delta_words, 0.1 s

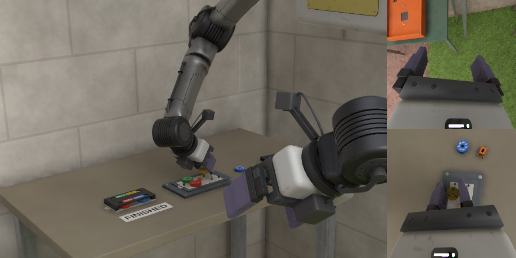R 16 516 1430, 46 67 58, 78 0 -62, 28. L 84 302 669, -58 65 49, 81 37 46, 94. Base. Camera 566, -1 28 96, 100 3 0

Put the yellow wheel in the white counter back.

R down 4 close 8 L right 0
